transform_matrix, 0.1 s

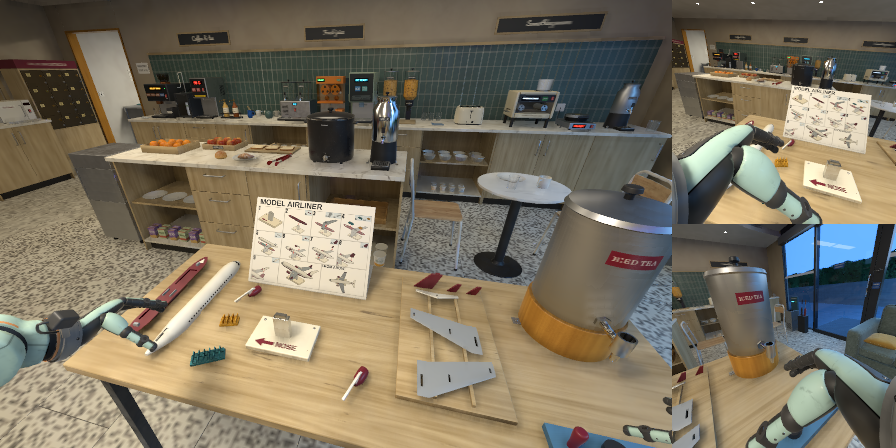R 417 -402 203, 66 38 -64, 50 -87 0, 81, tips 13 -10 103, 18 89 104, 3 90 105. L 415 400 257, 38 -66 -65, -87 -50 0, 81, tips 13 10 103, 18 -89 104, 3 -89 105. Base. Head 10 25. Camera 109 11 657, 87 16 -47, 17 -99 -1
right matrix: 0.559 0.499 0.662 0.417 0.320 -0.867 0.382 -0.402 0.765 -0.002 -0.644 0.203; gripper: 0.081; thumb: 0.013 -0.010 0.103; index: 0.018 0.089 0.104; middle: 0.003 0.090 0.105
left matrix: 0.324 -0.866 0.380 0.415 -0.562 -0.499 -0.659 0.400 0.761 0.000 -0.649 0.257; gripper: 0.081; thumb: 0.013 0.010 0.103; index: 0.018 -0.089 0.104; middle: 0.003 -0.089 0.105
base: 0.000 0.000 0.000
head: 0.172 0.441

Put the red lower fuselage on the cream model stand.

right matrix: 0.559 0.498 0.663 0.417 0.320 -0.867 0.382 -0.401 0.765 -0.001 -0.644 0.204
left matrix: 0.324 -0.867 0.380 0.415 -0.561 -0.499 -0.660 0.401 0.762 0.001 -0.648 0.257
base: 0.022 0.041 -0.007
